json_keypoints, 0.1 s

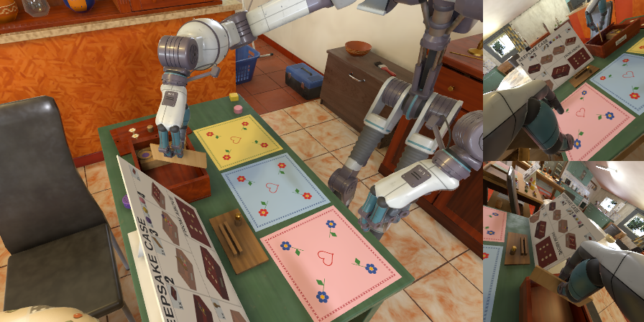R 755 -293 163, 5 2 -100, 82 56 5, 0, tips 21 48 153, 29 67 155, 6 68 154. L 562 202 155, 0 -1 -100, -91 42 -1, 32, tips 21 -22 153, 22 -95 155, 8 -55 93. Base. Camera 1063 295 695, -50 -55 -67, -73 68 0
{"right": {"points": [749.0, -294.9, 282.4, 746.8, -298.7, 162.0, 763.3, -287.4, 163.1], "thumb": [21.3, 47.5, 153.0], "index": [29.3, 67.3, 154.7], "middle": [6.1, 68.1, 154.0]}, "left": {"points": [562.0, 202.8, 274.7, 538.4, 212.7, 154.5, 586.0, 190.8, 154.8], "thumb": [21.4, -21.8, 152.8], "index": [21.6, -94.7, 154.7], "middle": [8.1, -54.6, 92.8]}, "base": [0.0, 0.0, 0.000]}

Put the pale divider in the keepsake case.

{"right": {"points": [746.4, -364.2, 282.4, 744.5, -367.2, 162.0, 757.3, -351.9, 163.1], "thumb": [23.5, 64.8, 147.4], "index": [28.8, 56.7, 150.6], "middle": [6.4, 62.6, 151.3]}, "left": {"points": [562.2, 202.8, 274.1, 538.3, 212.9, 154.0, 586.2, 190.9, 154.2], "thumb": [20.7, -21.4, 152.9], "index": [21.4, -95.2, 154.5], "middle": [8.1, -54.7, 93.0]}, "base": [0.0, -0.1, 0.000]}
